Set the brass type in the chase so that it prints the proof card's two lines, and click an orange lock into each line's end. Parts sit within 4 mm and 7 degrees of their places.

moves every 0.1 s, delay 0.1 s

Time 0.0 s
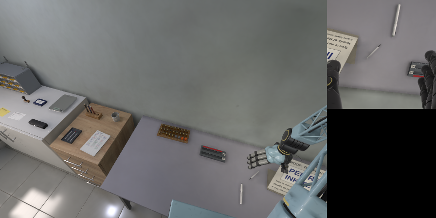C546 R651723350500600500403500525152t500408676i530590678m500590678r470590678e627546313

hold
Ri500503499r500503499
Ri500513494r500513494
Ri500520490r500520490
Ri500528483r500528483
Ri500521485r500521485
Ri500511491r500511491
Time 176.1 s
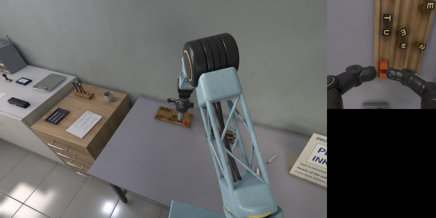C546 R527705428502600502532497595016t500479658i530625657m500518660r470625657e527555345

R460509518499500501500
R472511513499500501500
R484512508499500502500
R493511503
hold
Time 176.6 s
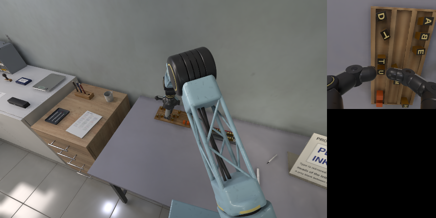C546 R512710436501600500533500595016t500479658i530625657m500518660r470625657e521565349

hold
hold
hold
R501506500
R501512500
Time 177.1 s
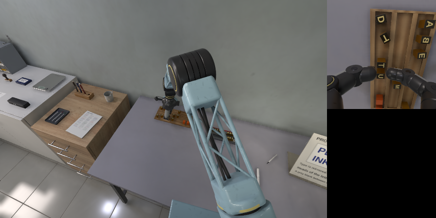C546 R511711436500600500532500595016t500479658i530625657m500518660r470625657e521565349

R501514500
R500510500
R500505500
R500504500
hold
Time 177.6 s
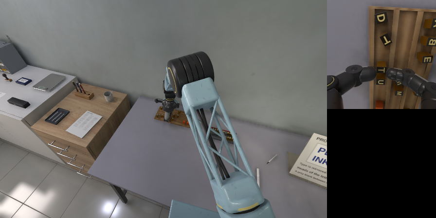C546 R512716436500600500532500595016t500479658i530625657m500518660r470625657e521568351

hold
hold
Rt500503500m500496500
Rt500505500m500495500
Rm500495500
Rt500499500m500499499
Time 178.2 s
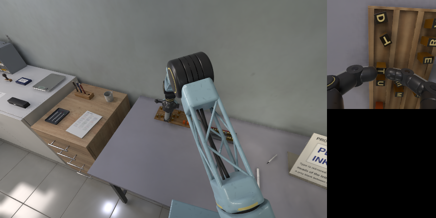C546 R512716436500600500532500595011t500481658i530625657m500516661r470625657e521568351

R501501500t500501498i500498502m500496497r500499501
Rt500502498i500493506m500495497r500496504
Ri500493506r500494505
Rt500503499i500492506m500495498r500493506
R500497499t500504498i500492506m500494497r500493506
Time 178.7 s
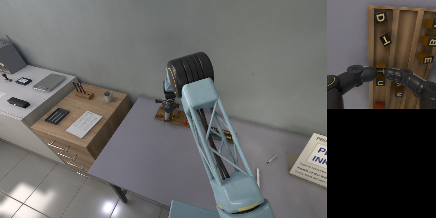C546 R512716436500600500532500595011t500481658i530619662m500515660r470620661e521568351

R500490499i500492506m500493497r500492506
R504479498t500505498i500492505
R511469495501500499500i500492505r500495504
R524468489i500492505m500492496r500494504
R537474482502500499500t500505497i500492505r500494504
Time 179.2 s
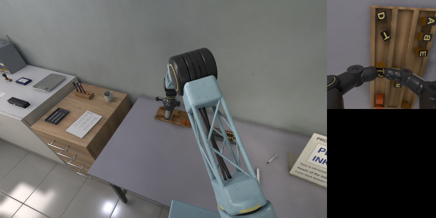C546 R515708434501600501532499595010t500481658i530606671m500515660r470611668e524560346

R548483478502500499500
R553490475502500498500
R553496475501500498500
R553499475501500498500
R553499475501500498500
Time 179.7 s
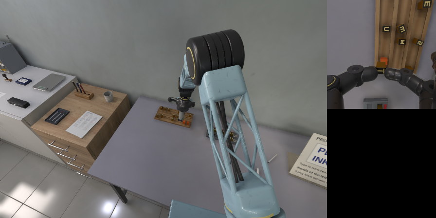C546 R539701423503600505532494595010t500481658i530600675m500515660r470606672e536547340

R553499474502500498500
R553500474
R553500475502501498500
R553500475
R553500475502500498500
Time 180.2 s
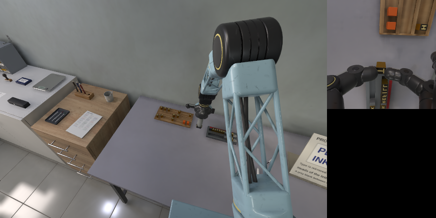C546 R566701410506599509532490594010t500481658i530600675m500515660r470606672e550539335

R553503476502500498500
R552506476
R546510478501501498500
R538514482502501498500
R525516487502500498500
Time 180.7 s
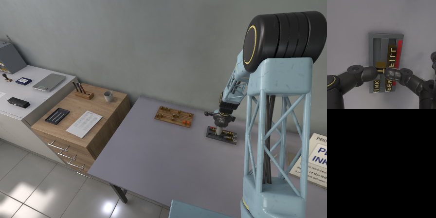C546 R591704399508599512532486594010t500481658i530600675m500515660r470606672e565537334

R514515493502500498500
R506511497
hold
R500501499
hold
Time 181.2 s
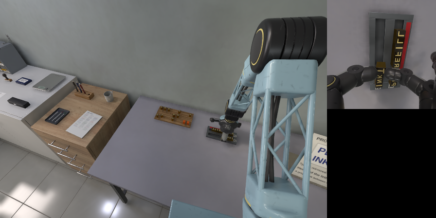C546 R597710396510599514532484593010t500481658i530600675m500515660r470606672e568539336

hold
Ri500499500m500493497r500499501
R501502500
R501504500i500499500r500500499
R501506500501499499500i500498501r500502498
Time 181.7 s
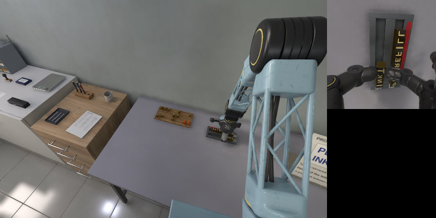C546 R597710396510598514532483593010t500481658i530598675m500515660r470605672e568540336

R501506500i500497501r500502499
R501506500r500496502
R502505500i500498501r500496502
R501504499t500505497r500501499
R500503497
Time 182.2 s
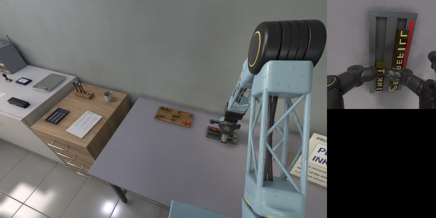C546 R597713396511598515531482593010t500481658i530595676m500515661r470599676e568542338

R500503497
R500503498499500500500
R501503500496500501500
R502504501493500502500
R503505502491500503500
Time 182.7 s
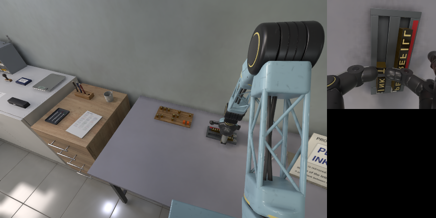C546 R598715395510599512531486594010t500482657i530595677m500516661r470603673e569543339

R503504501492500504500e504510509
R502502501495500504500e509506505
R501501500498500504500
hold
hold
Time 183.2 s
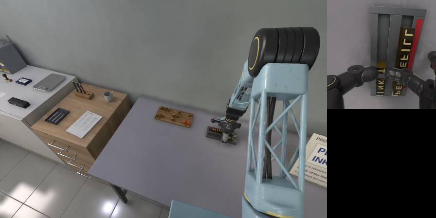C546 R598717396504600502532496595010t500482657i530595677m500516661r470603673e573546341

hold
Rt500503499m500495498r500503498
Rt500501500m500499500r500501500
Rt500499500m500501500
hold
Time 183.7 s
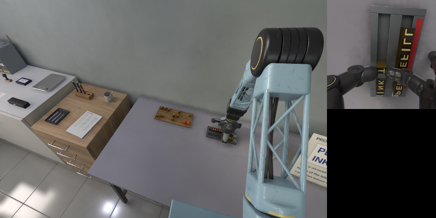C546 R599716396504600503532496595011t500482658i530595677m500516661r470603674e573546341

Rt500498500m500502500r500500501
Rt500498500r500501500
Ri500511494m500502500r500508495
Ri500517491r500515490
R500497500i500517490m500501499r500515489
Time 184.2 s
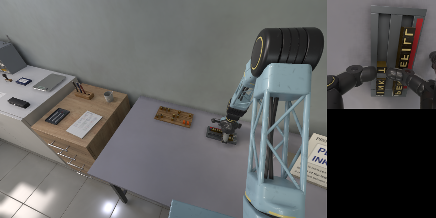C546 R598716396504600503532496595015t500480658i530604672m500518661r470611669e573546341

R499490501500499500500i500516489r500511491
R496482503500494500500i500512491r500509493
R488478508500481500500i500510492r500505496
R480479514499470500500i500506495r500505496
R471484521499465500500r500503497
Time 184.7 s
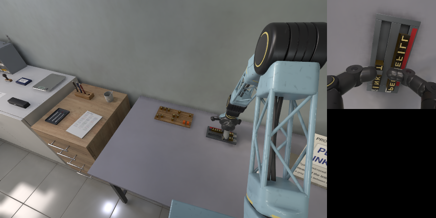C546 R594708399503600503509496600016t500480657i530623659m500519660r470623659e573542337

R465488525499465500500i500502498
R462493528500465500500r500503498
R462496527500465500500r500504496
R462499528499466501500i500502498r500503497
R461499528499466501500i500503497r500501499
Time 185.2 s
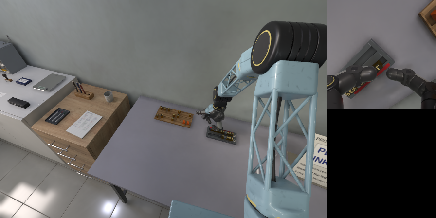C546 R575705412501600503449498586016t500480657i530622659m500519660r470625657e572544339

R461500528500465500500
R461500527500465500500
R461500527500465500500
R462500528500466500500
R462500528500466500500
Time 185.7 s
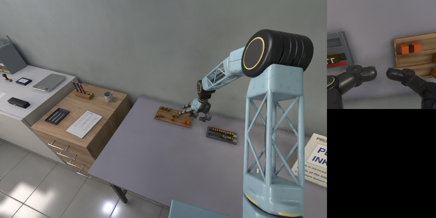C546 R555705426499600502408499540016t500480657i530622659m500519660r470625657e571552346

R461500527500465500500
R461500527500465500500
R461500527500465500500
R461500528500466500500e490526517
R461501528500465500500
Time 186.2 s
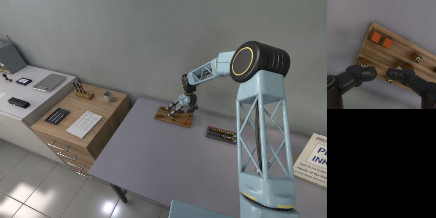C546 R536705440499600500402499479016t500480657i530622659m500519660r470625657e569564354

R460502528501465500500
R463503527501465500500
R465504525501466499500
R468506522501466499500
R474509517501465500500
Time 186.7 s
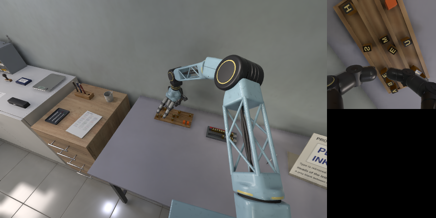C546 R517706453499600500433499426016t500480657i530622659m500519660r470625657e562580363

R482511512500465500500
R490511507501465500500
R494508504501470500500
R499504502501483500500
R500501500
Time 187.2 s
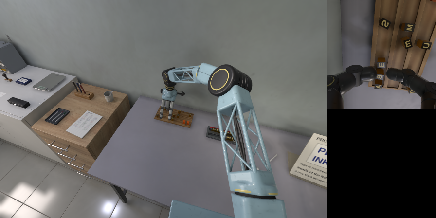C546 R512711457500600500480500402016t500480657i530622659m500519660r470625657e561589366

hold
hold
R501506500500501500500
R500513500500502500500
R500514500
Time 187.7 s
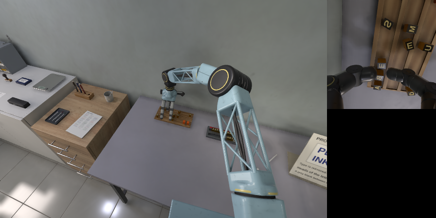C546 R512713457500600500479500402016t500480657i530622659m500519660r470625657e561590367

R500509500
R501505500
R500504500
hold
hold
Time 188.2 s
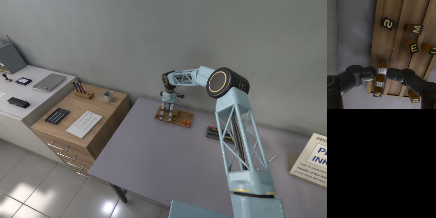C546 R512716457500600500478500402016t500480657i530622659m500519660r470625657e561592367

hold
Rt500503500i500503498m500497500
R500501500t500505500m500495500
Rm500495500
Rt500501500m500499500
Ri500499501m500497498r500499501
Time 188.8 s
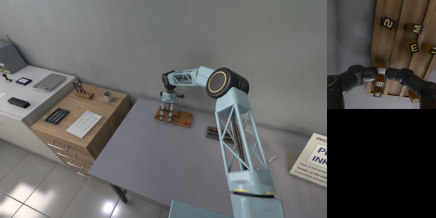C546 R512716457500600500478500402011t500482658i530624657m500516660r470625657e561592367

Rt500502498i500494505m500494497r500494505
Rt500504497i500493506m500492496r500493506
Ri500492506r500492506
Ri500492506r500492506
Ri500492506r500492506
R501497500i500492505r500492505
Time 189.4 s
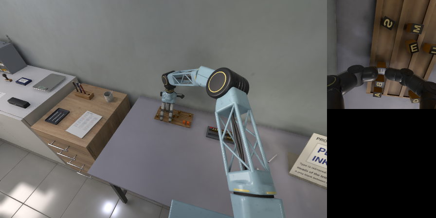C546 R512716457500600500478500402011t500482658i530614665m500516660r470614665e561592367

R501490500i500492505r500492505
R503480498500506500500i500492505r500492505
R507472494500515500500i500492505r500492505
R516470488499524501500i500492504r500492505
R527475481498531502500
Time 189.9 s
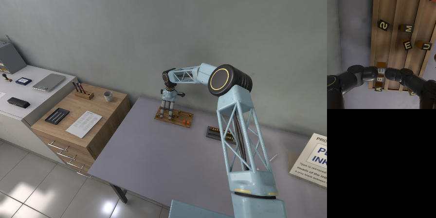C546 R514708456500600500465500406011t500482658i530602673m500516660r470602673e563583364

R535482476498535502500t500505497i500495502r500496502
R538489473498536502500
R538494472498536502500
R539497472499536502500
R540498472499536502500i500498501r500499500
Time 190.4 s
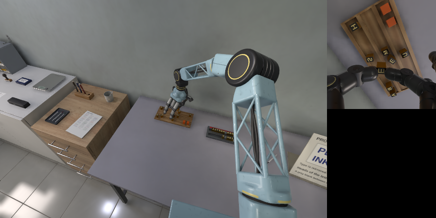C546 R531702443496600499417496444011t500482658i530596675m500516660r470597676e573565355

R539498471499536502500
R540500471499536503500m500493497r500498500
R539500471500535502500
R539500471500535502500
R537499472500535502500
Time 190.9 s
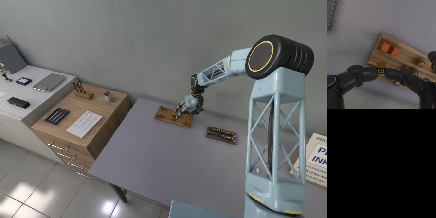C546 R551701429493600503400493504011t500482658i530595676m500516660r470594676e578551344

R539499472501536502500
R539499471501536501500
R538500471501535501500
R537500471501535501500
R538501471501535501500
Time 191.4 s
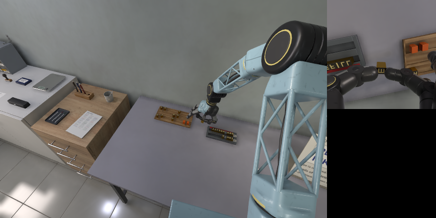C546 R570701414494599510423489563011t500482658i530594676m500516660r470594676e580541335

R538502471501535501500
R536505473502536500500
R533508476502536500500
R526511479502535499500
R521514484501535499500
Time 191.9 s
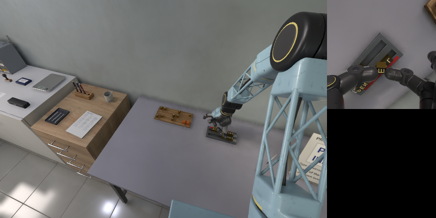C546 R589704401500599515476485596011t500482658i530594676m500516660r470594676e577537331

R512514490501536499500
R506512495501536499500
R501509498501528498500
R499504500501514498500
hold
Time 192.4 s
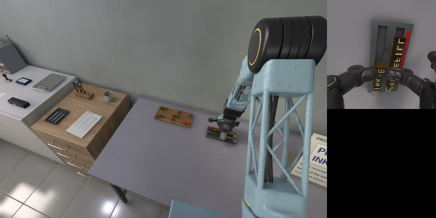C546 R594710397510598514531483593011t500482658i530594676m500516660r470594676e563540336

hold
R500500500
hold
R500502500
R501505500501500500500
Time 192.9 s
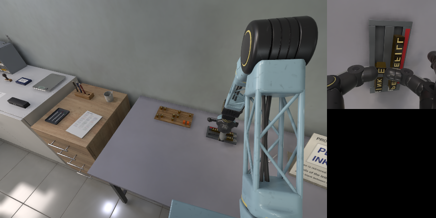C546 R594710397511598514532483593011t500482658i530594676m500516660r470594676e562540337

R501506500
R501506499502500500500
R501505499
R501505499501499499500
R501504499
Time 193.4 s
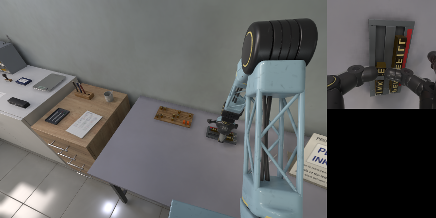C546 R594713397511598516532481593011t500482658i530594676m500516660r470594676e564542338

R500504498
R500503497
R500503498499500501500
R501503500497500502500
R502504501494500502500
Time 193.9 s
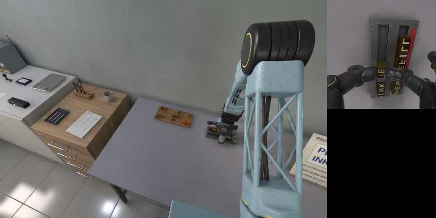C546 R594715396511598516531481593011t500482658i530594676m500516660r470594676e565543339

R503504502492500503500
R502503502492500503500
R503502502494500504500
R502501501496500504500
hold
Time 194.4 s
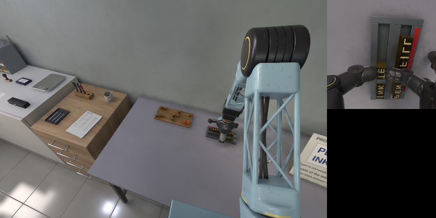C546 R595716397506600504532494595011t500482658i530594676m500516660r470594676e568546342

R501500500499500501500
hold
hold
Rt500504498m500494497
Rt500502499m500497499
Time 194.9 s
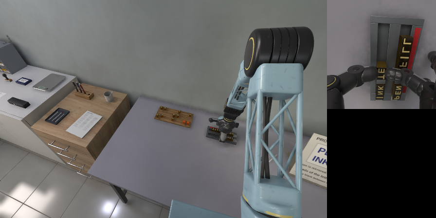C546 R595716397504600503532496595011t500482658i530594676m500516660r470594676e569547342

Rt500499500m500501500
hold
hold
Rt500498500i500510495m500502500r500510495
Ri500517491m500502500r500520489
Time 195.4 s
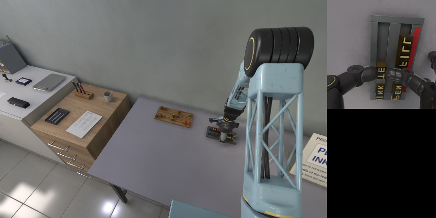C546 R595716397504600503532496595013t500481658i530596676m500517660r470596675e569547342

Ri500517490
Ri500516489r500515490
R499493500i500514490r500511492
R498485501500498500500i500510492r500509493e495491493
R493479506500488500500i500506495r500507495e497488489
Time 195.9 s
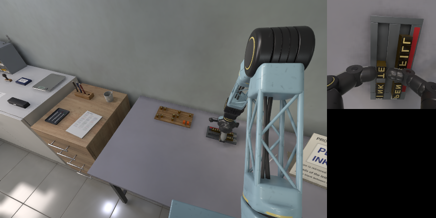C546 R595714397504600503531496595015t500480657i530623659m500518660r470621660e568545341

R486479512500475501500i500502498e501488489
R478481520499467501500i500503497e503492492
R471485525499464500500i500505496
R466491529499464500500
R465495530499465500500
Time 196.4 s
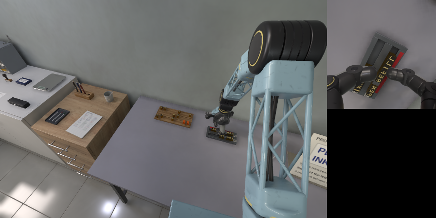C546 R583705407502600504477497597015t500480657i530623658m500518660r470625657e568542338

R465498530500465500500i500501499
R465499530500465500500
R465500530499465500500
R465500531499465500500
R465500530500465501500
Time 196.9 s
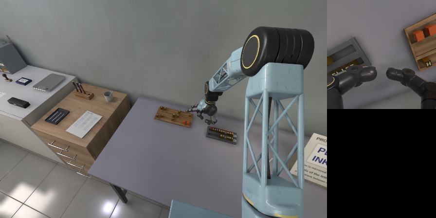C546 R565705422500600502424499565015t500480657i530625657m500518660r470625657e568549344

R465499530500465501500
R466500530500465500500
R464501530500465500500
R464501530500465500500
R466501530500465500500
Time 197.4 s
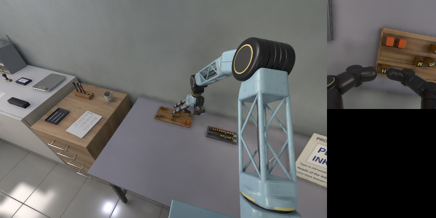C546 R547704438499600501400498508015t500480657i530625657m500518660r470625657e569559352

R467504528500465499500
R469507525500465499500
R475508521501465500500
R481510517501465500500
R488510511501465500500
